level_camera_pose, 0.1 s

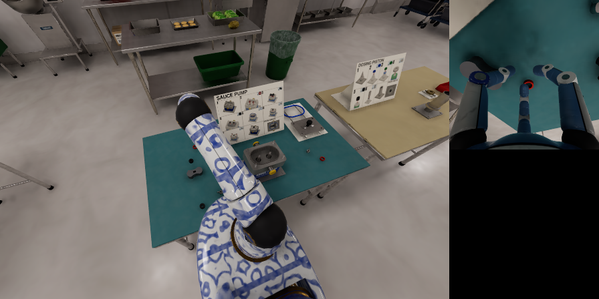R -129 762 594, 1 100 1, -64 1 -77, 36, tips 0 -26 147, 23 13 147, -22 13 147. Base. Head -20 54. Camera 808, 0 81 58, 100 0 0
R468690399501600501436501423036t500500500i500500500m500500500 B500500500 E500500

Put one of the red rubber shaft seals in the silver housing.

R467689399501600501434501425036i500500499
